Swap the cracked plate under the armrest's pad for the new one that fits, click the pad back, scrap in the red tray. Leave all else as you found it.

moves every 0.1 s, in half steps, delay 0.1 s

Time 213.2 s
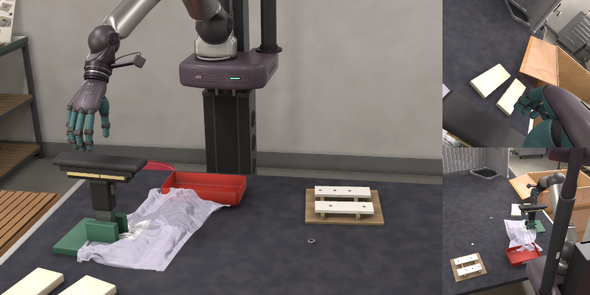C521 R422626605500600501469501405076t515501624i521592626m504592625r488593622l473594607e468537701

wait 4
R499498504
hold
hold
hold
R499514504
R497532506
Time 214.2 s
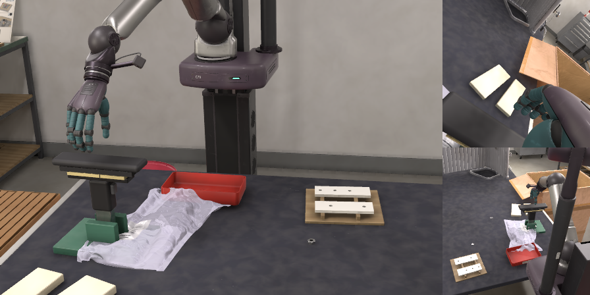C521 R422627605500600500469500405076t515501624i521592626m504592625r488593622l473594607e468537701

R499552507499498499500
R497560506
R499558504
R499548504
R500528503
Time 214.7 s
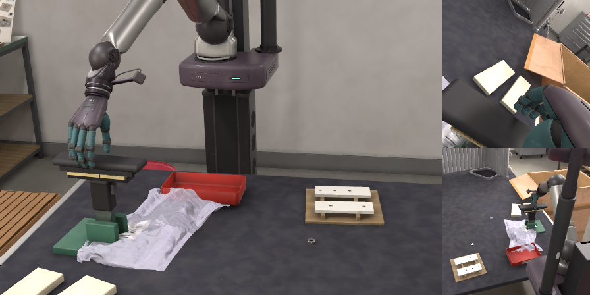C521 R422638605501600500470500405076t515501624i521592626m504592625r488593622l473594607e464541699

R500514503
hold
hold
hold
Rt500506500i500496500m500495500r500495500l500496501
hold
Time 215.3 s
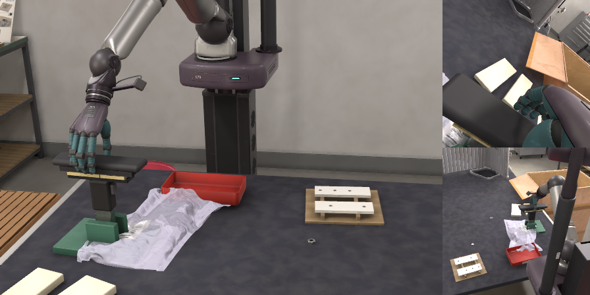C521 R422640606501600500470500405074t515502624i521591626m504592625r488592622l473593608e463542699

Rt500506500i500496500m500495500r500495500l500495501
Rt500505500i500496500m500495500r500495500l500493501
Rt500505500i500496500m500495500r500495500l500493501
Rt500505500i500496500m500495500r500495500l500494500
Rt500505500i500496500m500495500r500495500l500496500
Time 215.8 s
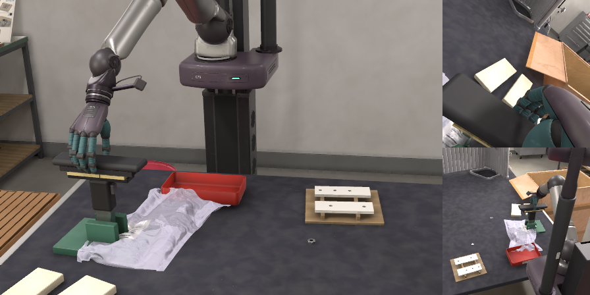C521 R422640605500600500470500405058t515511624i521585626m504583625r488584622l473583609e463542699

Rt500504500i500496500m500495500r500495500l500496500
Rt500499500i500495500m500500499r500495500l500495500
Ri500499500m500501500r500501500l499500500
Rt501519498i500492499m500495499r500498500l500499500
Rt503539491i500483497m500489498r500496499l500498500
R500496503t505551482i499474495m500484497r500493499
R500488503i499474494m500485496r500492499l500496500
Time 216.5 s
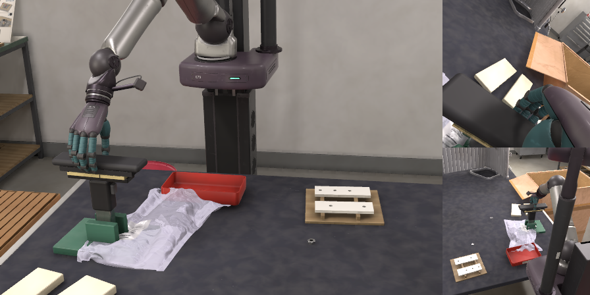C521 R422640605500600500471500404052t515514624i521581625m504581625r487581622l472580609e463542699

R500476503t505550481i499472494m500483496
R500454503l501495500e521484504
R506432500r501492499e528474508
R534432496m501483496
R565446490500500500500
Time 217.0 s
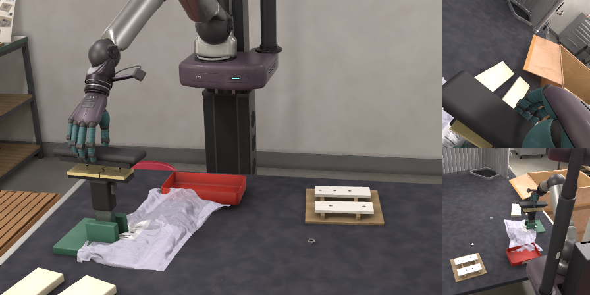C521 R423631605501600499470500405051t518515625i520581625m503580625r487580622l472578609e467538701

R597466485500498500500t501550480i500471493r501493499l501497500
R618482483500496500500
R628496481
R632500480500496500500t500550480l501497500
R632506480
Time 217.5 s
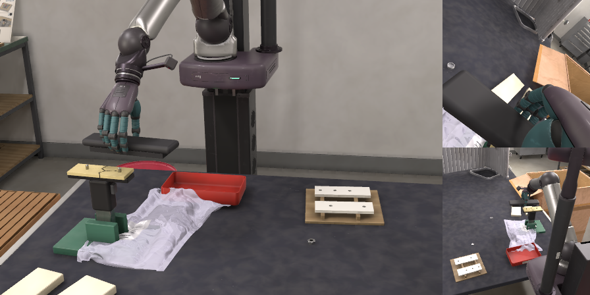C521 R447628601501600499472500404051t518515625i520581625m503580625r487579622l472577609e482534700

R632510480500496500500
R631518481500496500500t499550480
R628526481500496500500
R625536481500496500500
R624544480500496500500
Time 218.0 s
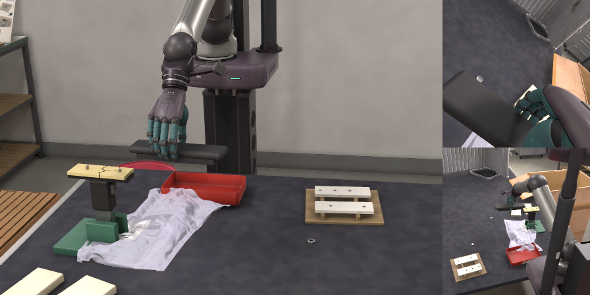C521 R475632596500600500475500403051t517514625i520581625m503580625r487580622l472578609e500536698

R620554481500496500500t498550480
R617560482500496500500
R611568484
R604576486
R596588486499498499500
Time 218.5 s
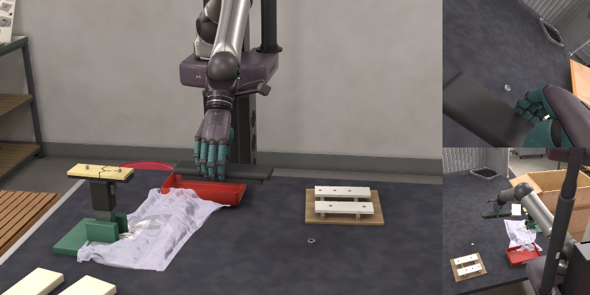C521 R500646592500600500477500403051t515514624i520580625m503580625r487580622l472578609e515547694

R583598488499498499500
R562610493
R541620498500498500500
R520624500
R507622501
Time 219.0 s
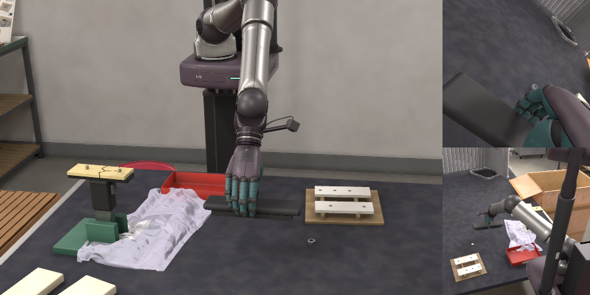C521 R513670589500600500479500402051t515514624i520580625m503580625r487580622l472578609e523566688

R500606503
R499586504
R499562501
R499544501i500473494
R499524501
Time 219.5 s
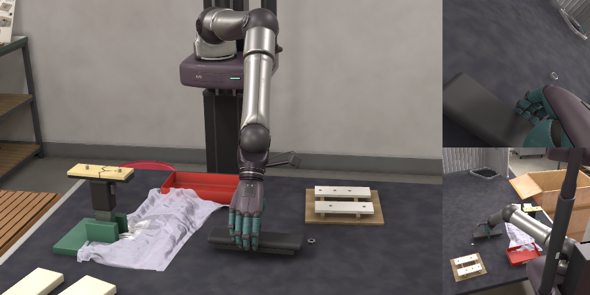C521 R513689589500600500479500402051t515514624i520580625m503580625r487580622l472578609e523580685

hold
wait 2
Rt498528494i500486498m501492498r500496500l501498500
Rt501500500i500499500m500499500r500499500l500499500
Rt500498500i500502500m500502500r500502500l500502500
Rt500497500i500504500m500504500r500504500l500504500
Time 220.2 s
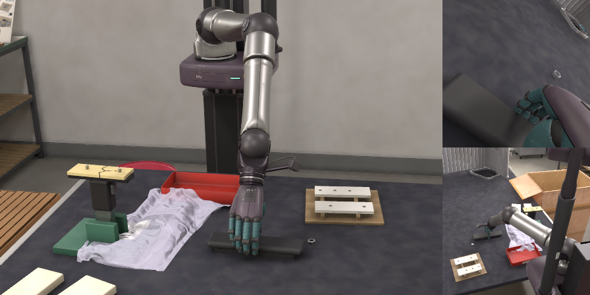C521 R513690589500600500479500402055t516511625i520581625m504581625r487581622l472579609e523581685

Rt500489499i500511500m500511500r500511500l500511500
Rt500485499i500516500m500515500r500514500l501512499
R499498501t500491500i500509500m500508500r500507500l501508499
Rt500499500i501500500m500501500l501502500
R499488501l500501500
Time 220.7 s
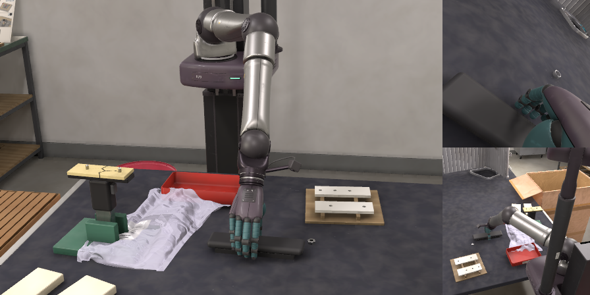C521 R513690589500600500479500402080t515499624i521594626m504594625r487593622l473592608e523581685

R499472501t500503500l499501500
R497442503i500499500
R492412503e503436514
R480388506
R468378508
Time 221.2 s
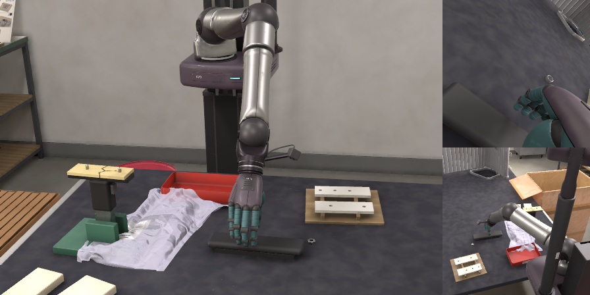C521 R512678589500600500479500402075t515502624i521592626m504592626r487592622l472593608e523571687

R449376513500502500500
R431384514
R414394518
R401408519500502500500
R390418520500504500500
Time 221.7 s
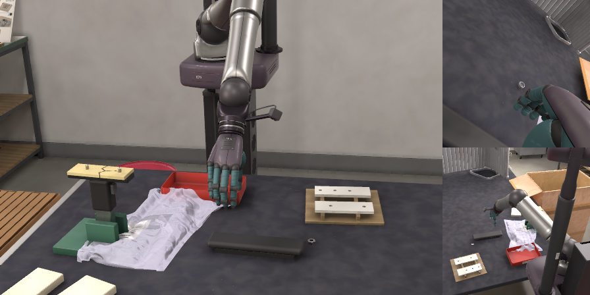C521 R497654592500600499477499403075t515502624i521592626m504592626r487592622l472593608e513551691

R386428521
R382432523500504500500
R379436523
R376440523500504500500
R373448523
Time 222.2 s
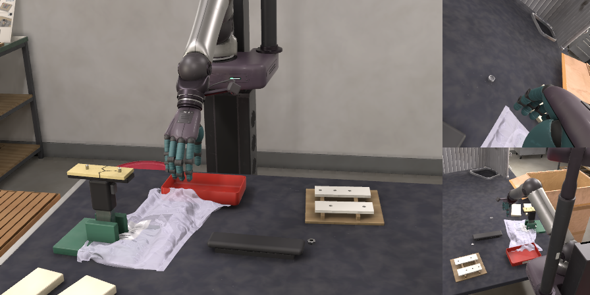C521 R473640596500600499475499403075t515502624i521592626m504592626r487592622l472593608e497539696

R369456524500504500500
R368468526
R366478525500504500500
R365490526e422506506
R368498526500504500500e424514505
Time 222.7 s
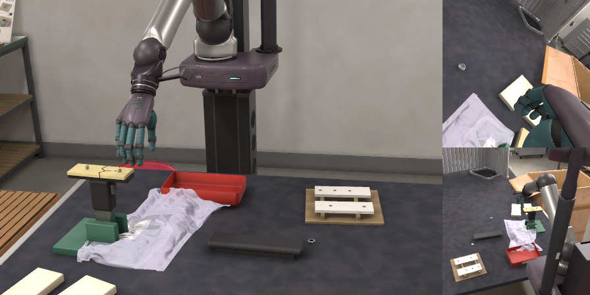C521 R445634601500600500472500404075t515502624i521592626m504592626r487592622l472593608e479536699

R372504524500504500500e425518503
R392506521e432520505
R416504516500502500500e448518503
R447502513500502500500e466514501
R473500508e483508500
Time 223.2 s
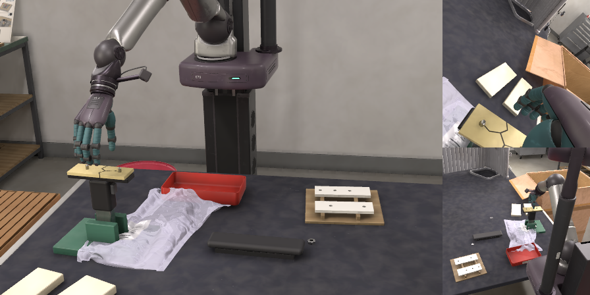C521 R423635605500600500470500404075t515502624i521592626m504592626r487592622l472593608e466539700

hold
hold
hold
R499510501
R500522500
R500538500
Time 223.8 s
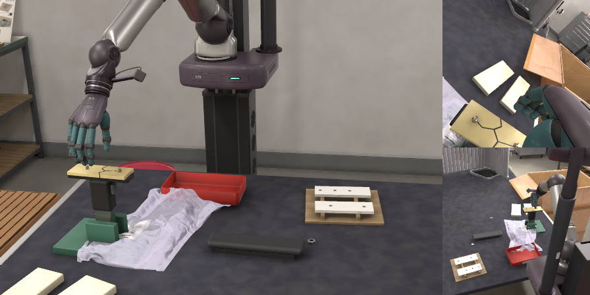C521 R422636605500600500470500405075t515502624i521592626m504592626r487592622l472593608e465540700

R501546501
R501546501
R501536501
R500522503
hold
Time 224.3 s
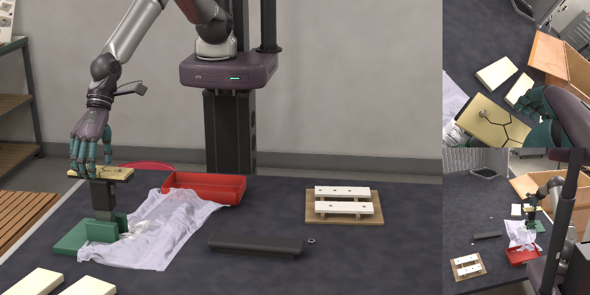C521 R422645605500600500470500405075t515502624i521592626m504592626r487592622l472593608e463545698

hold
hold
hold
Rt500513500i500489500m500488500r500489500l500489501
hold
Rt500512500i500489500m500488500r500489500l500488500
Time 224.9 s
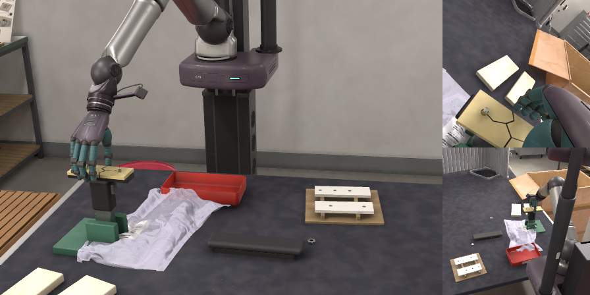C521 R422645605500600500470500405064t515508624i521586626m504586626r487587622l472586609e462545698

Rt500504500i500499500m500499500r500494500l500497500
Rt501520497i500491499m501495499r500495500l500498500
Rt503538489i499481496m501490497r501495499
Rt504548482i499474494m501486496r501492498
Rt504546483i499476495
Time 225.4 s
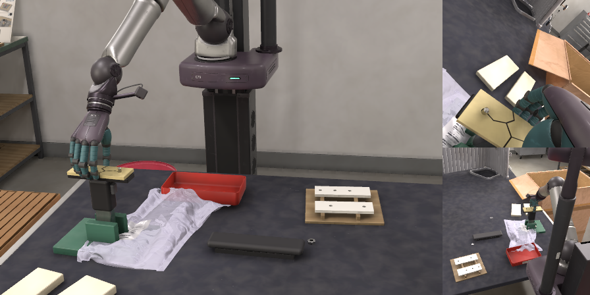C521 R422645605500600500470500405048t515517624i521579625m504580625r488580622l472579609e462545698

R500490500i500474494m500484496l500496500
R500478500t503540486i500477495m500486497r500493499
R500460500t502533491i500482497m500489498r500496500
R500442503t502525494i499487498m500492499r500497500
R515436517499500501500t501517497i499491499m500494499r500498500
R538440541499498501500t500512498i499493499m500495499
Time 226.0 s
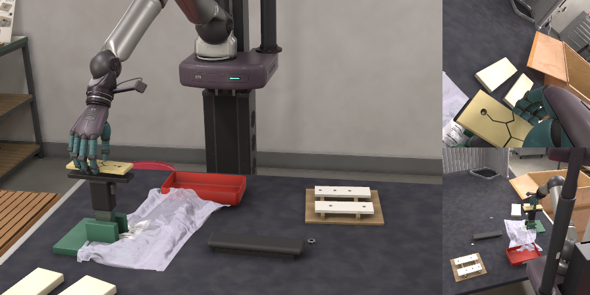C521 R422639605500600500470500405048t516516624i521580625m504580625r487580622l472575609e464540700

R567456569497496500500t499509499i500494500r500499500
R584476588497496500500t499511498i500493499r500498500
R593492600497496500500t500519497i500490499m500494499r500497500
R599502602497496500500t501529493i500485497m500491498r500496499
R600506604497496500500t502537490i500481497m500489498r501494499
